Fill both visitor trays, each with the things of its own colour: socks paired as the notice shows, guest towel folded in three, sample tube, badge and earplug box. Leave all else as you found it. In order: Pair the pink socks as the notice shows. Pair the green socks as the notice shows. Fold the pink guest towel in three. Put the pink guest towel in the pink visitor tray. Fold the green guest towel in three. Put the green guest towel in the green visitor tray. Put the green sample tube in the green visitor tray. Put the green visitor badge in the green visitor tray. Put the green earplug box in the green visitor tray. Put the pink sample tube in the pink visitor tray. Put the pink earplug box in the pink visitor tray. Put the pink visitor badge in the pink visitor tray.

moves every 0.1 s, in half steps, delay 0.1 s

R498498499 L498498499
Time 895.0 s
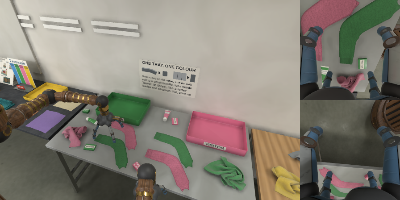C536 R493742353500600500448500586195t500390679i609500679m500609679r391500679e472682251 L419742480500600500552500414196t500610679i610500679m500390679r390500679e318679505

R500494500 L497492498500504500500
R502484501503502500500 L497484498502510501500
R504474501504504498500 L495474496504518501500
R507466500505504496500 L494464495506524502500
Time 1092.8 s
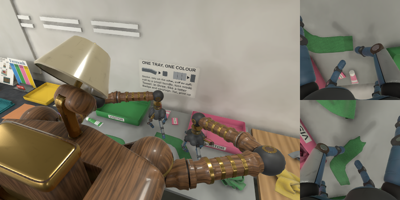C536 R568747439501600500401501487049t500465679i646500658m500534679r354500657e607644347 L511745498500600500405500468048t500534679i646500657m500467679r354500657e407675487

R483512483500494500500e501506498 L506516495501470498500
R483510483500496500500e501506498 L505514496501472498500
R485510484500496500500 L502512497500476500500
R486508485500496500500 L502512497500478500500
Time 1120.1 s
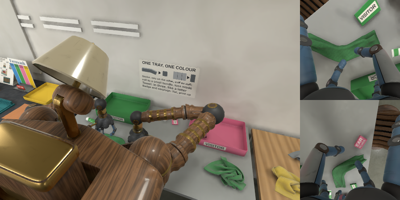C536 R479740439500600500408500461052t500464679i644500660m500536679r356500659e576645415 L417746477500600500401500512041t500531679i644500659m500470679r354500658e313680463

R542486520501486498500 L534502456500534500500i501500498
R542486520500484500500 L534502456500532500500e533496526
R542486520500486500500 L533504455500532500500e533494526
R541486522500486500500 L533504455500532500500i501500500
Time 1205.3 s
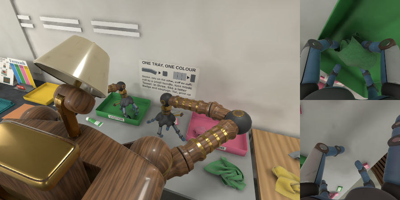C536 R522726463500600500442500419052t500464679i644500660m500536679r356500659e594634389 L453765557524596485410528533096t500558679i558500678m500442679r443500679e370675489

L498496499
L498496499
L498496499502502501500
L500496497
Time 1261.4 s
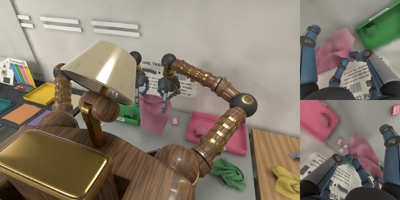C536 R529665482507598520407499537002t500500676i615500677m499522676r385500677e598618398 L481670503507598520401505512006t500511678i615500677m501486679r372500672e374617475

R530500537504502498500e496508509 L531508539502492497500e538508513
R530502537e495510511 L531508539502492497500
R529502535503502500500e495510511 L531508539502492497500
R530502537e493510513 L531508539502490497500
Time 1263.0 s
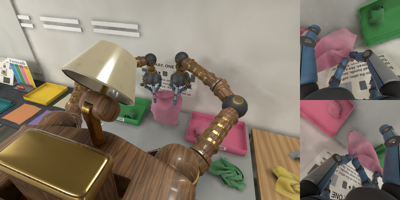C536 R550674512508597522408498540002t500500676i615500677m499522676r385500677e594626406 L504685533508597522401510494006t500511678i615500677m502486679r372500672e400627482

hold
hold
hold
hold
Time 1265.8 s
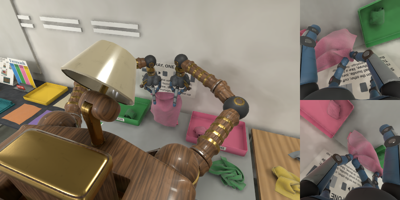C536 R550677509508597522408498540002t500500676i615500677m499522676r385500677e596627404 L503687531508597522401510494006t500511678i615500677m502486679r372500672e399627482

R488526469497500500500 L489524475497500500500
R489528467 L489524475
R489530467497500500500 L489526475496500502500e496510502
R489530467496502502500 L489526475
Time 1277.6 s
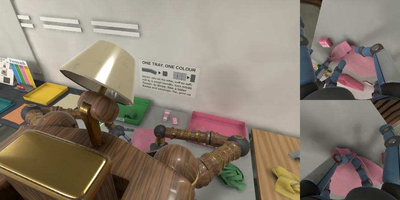C536 R513763432500600499408500540001t500500676i615500677m499521676r385500677e607677391 L452757458547587483419550531047t500533679i646500658m500467679r354500657e321669447

L501498498500506500500t500494500m500505500
R501498498502500501500 L502496501500514500500t500490500m500510500
L502494504500520503500t500493497i498500502m500509496r502500502
R502500497500500503500 L503492507502524504500t500499500i500501500m500501500r500499500
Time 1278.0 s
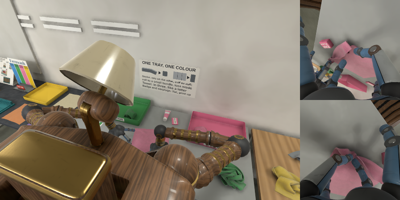C536 R513763432500600500408500540001t500500676i615500677m499521676r385500677e607677391 L452757458545587479421550537035t500526679i646500658m500472679r354500657e322668448

L504492508503530502500t500498500m500503500r500499500
R502498497502500504500 L504492508503532502500t500492497i499500501m500511496r501500501
R500498497 L503492510502532504500t500499500i501500499m500500501r499501499e536488536
R501500498500500503500 L503492510502532504500t500499500m500501500r500501500e534486535
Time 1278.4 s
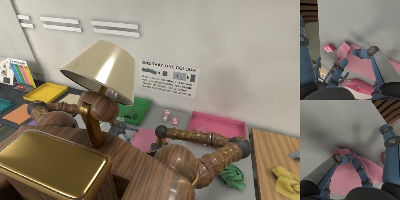C536 R513763431497600501409497540001t500500676i615500677m499521676r385500677e608677389 L453755460538588472431547555022t500521677i645500658m500480676r354500658e327666454

R501500498502500504500 L503492507503532502500t500493496i498500502m500511494r502500502e537490531
L503492507502532501500t500501501i501500499m500499501r499500499e532492528
R501498496500500503500 L504492508502532501500t500496498i501500499m500507497r500500499
R500498497500500503500 L504494508502532501500t500492496i498500502m500512493r503500502
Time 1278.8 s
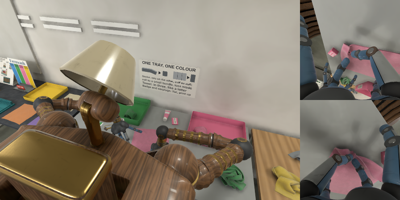C536 R513763431495600501409495540001t500500676i615500677m499521676r385500677e609678387 L453754462529589465446545571017t500519676i644500660m500483675r356500659e334663460

R501498498502500504500 L504496505501532498500t500501501i502500498m500498501r498500498
L505498504501532498500t500497499i500499500m500504498r498500498
R501500496502500501500 L506498502502532501500t500509506i505500496m500487508r492500493
R500500497502500504500 L506498499502532501500t500506503e542496528
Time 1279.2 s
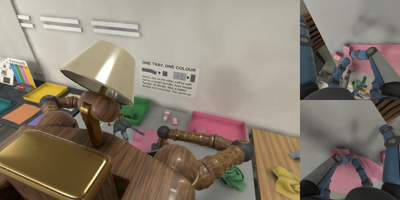C536 R513763431493600502409493540001t500500676i615500677m499521676r385500677e610679385 L453753463520589459466545583011t500517675i642500661m500487674r360500663e341664465

R501498498e506498492 L507500497500532500500t500506503r497500497
R501498498500500503500 L508502496500532500500r495500496
R501498498502500504500 L509504494501532498500r495500496
L510506493501532498500r495500496
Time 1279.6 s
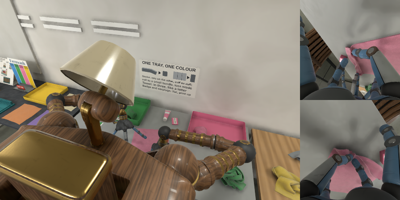C536 R513763432491600503409490540001t500500676i615500677m499521676r385500677e611679384 L454754463509589456488545589026t500523679i646500657m500478679r359500662e349664470

R501498496502500501500 L510506493500532500500r497500497e545504523
R500500497500500503500 L510508493498532499500e542506520
R501500498502500504500 L510510490498532496500r499500499e537506517
L510510490498532496500r497500497
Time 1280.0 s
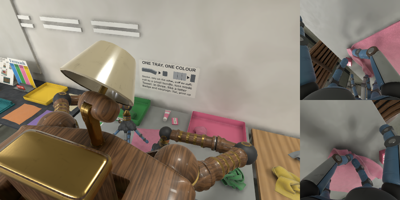C536 R513763431489599504409488540001t500500676i615500677m499521676r385500677e612679382 L456756462499589454511546588026t500523679i646500657m500478679r357500660e357665474

R500498497500500503500 L510508490498532496500r496500496
R500498497502500504500 L511508491498532496500
L509506491497528498500
L507506493497522498500r496500496
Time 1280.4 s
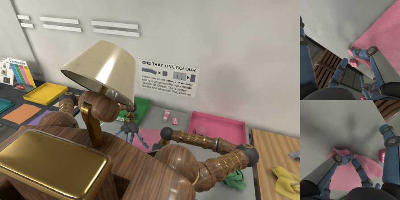C536 R513763431486599505409485540001t500500676i615500677m499522676r385500677e613680379 L458758460491588453534547582026t500523679i646500657m500478679r357500660e364667477

R498500499 L505504494500518497500e521500508
R498500499500500503500 L504502495501512498500
L501500498500506500500
hold
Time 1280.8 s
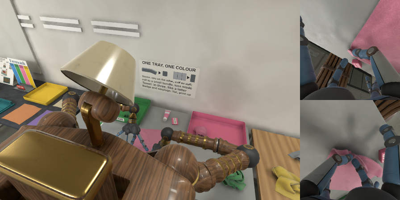C536 R513763431485599505410484540001t500500676i615500677m499522676r385500677e614681378 L459759459486588454544547576026t500523679i646500657m500478679r357500660e369668478

hold
hold
hold
hold
R498498499
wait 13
L498502496
L497506493
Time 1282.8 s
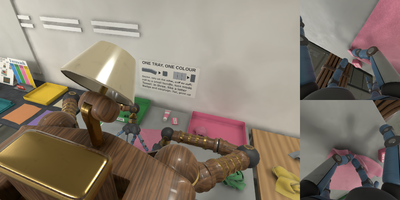C536 R513763432485599506410484540001t500500676i615500677m499521676r385500677e614681378 L459759459486588454544547576026t500523679i646500657m500478679r357500660e369668478

L499510492
L497514490
L495514489
L495514489501500498500
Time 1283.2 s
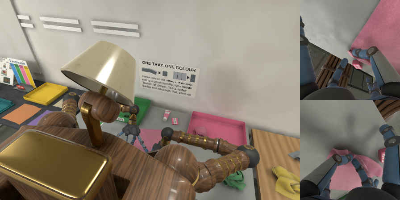C536 R513763432485599506410484540001t500500676i615500677m499521676r385500677e614681378 L459761458486588454544547576026t500523679i646500657m500478679r357500660e369670478

L497514490
L497514490
L495516489
L494514491
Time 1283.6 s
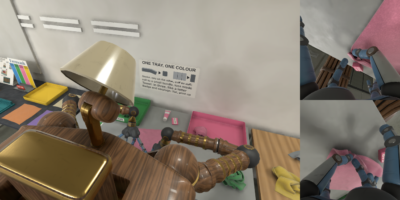C536 R513763431485599506410484540001t500500676i615500677m499521676r385500677e614681378 L458765456487588454545547576026t500523679i646500657m500478679r357500660e368672477

L496510492e504502501
L499506494
L500502497
hold
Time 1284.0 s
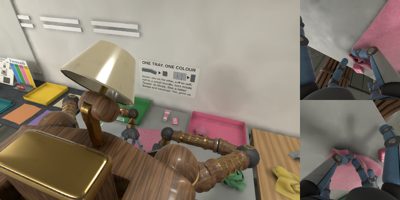C536 R513763432485599506410484540001t500500676i615500677m499521676r385500677e614681378 L457767455487588454545547576026t500523679i646500657m500478679r357500660e368673477

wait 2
Lt500495500m500505500r497500497
hold
Lt500495500m500506500
Lt500495500m500506500
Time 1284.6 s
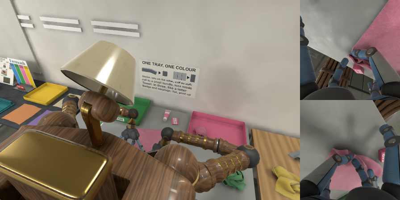C536 R513763432485599506410484540001t500500676i615500677m499521676r385500677e614681378 L457768455487588454545547576020t500520679i646500657m500480679r357500661e368673477

Lt500495500m500506500
Lt500495500m500506500
Lt500495500m500507499
Lt500495500m500507499
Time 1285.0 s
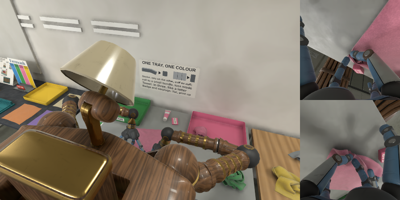C536 R513763432485599506410484540001t500500676i615500677m499521676r385500677e614681378 L457768455487588454545547576008t500514679i646500657m500487680r358500661e368673477

Lt500495500m500507500
Lt500494499m500507501
Lt500493499m500509499
Lt500493499m501505497
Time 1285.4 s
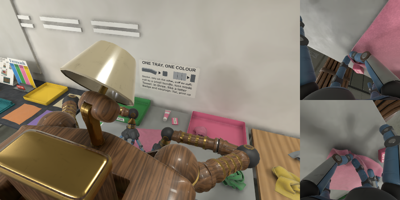C536 R513763432485599506410484540001t500500676i615500677m499521676r385500677e614681378 L457768455487588454545547576001t500510680i646500657m499490682r358500661e368673477

Lt500491495i497500502m501516493r498500498
Lt500485491i493500506m501526487r501500501
Lt500482488i493500506m501534481r505500504
Li492500506r507500506
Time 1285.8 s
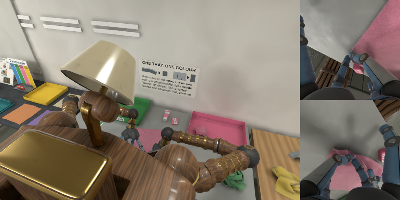C536 R513763432485599506410484540001t500500676i615500677m499521676r385500677e614681378 L457768455487588454545547576000t500509681i644500659m499492683r359500662e368673477

Li492500506r508500506
L500500497i492500506r507500505
L500502497i492500505r505500504
Li492500505
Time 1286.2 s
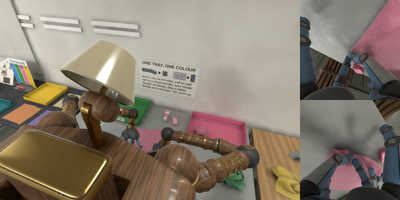C536 R513763432485599506410484540001t500500676i615500677m499521676r385500677e614681378 L457768455487588454545547576000t500507680i634500667m498493682r369500670e368673477

L500500497i492500505
Li492500505
Li491500505r501500500
hold
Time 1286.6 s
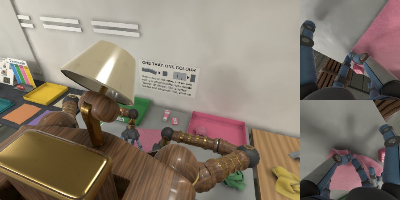C536 R513763432485599506410484540001t500500676i615500677m499521676r385500677e614681378 L457768455487588454545547576000t500507680i625500673m498493682r370500671e368673477

Lr502500501
Li497500501r506500503
Li497500501r507500504
Li497500501
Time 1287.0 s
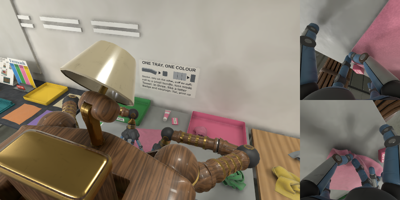C536 R513763432485599506410484540001t500500676i615500677m499521676r385500677e614681378 L457768455487588454545547576000t500507680i618500676m498493682r373500672e368673477

Lr505500502
hold
Lr503500501
Lr504500502
hold
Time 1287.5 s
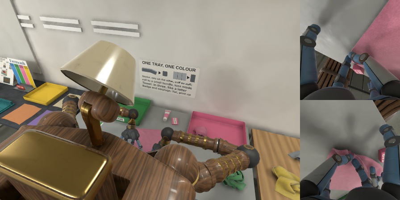C536 R513763432485599506410484540001t500500676i615500677m499521676r385500677e614681378 L457768455487588454545547576000t500507680i616500677m498493682r381500676e368673477

hold
Lr501500500
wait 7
L500496500
L499490502
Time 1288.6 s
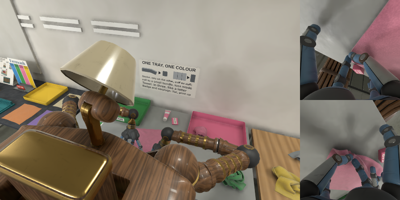C536 R513763432485599506410484540001t500500676i615500677m499521676r385500677e614681378 L457768455487588454545547576000t500507680i616500677m498493682r385500677e368673477

L501482506
L501478508
L500478510
L500478510
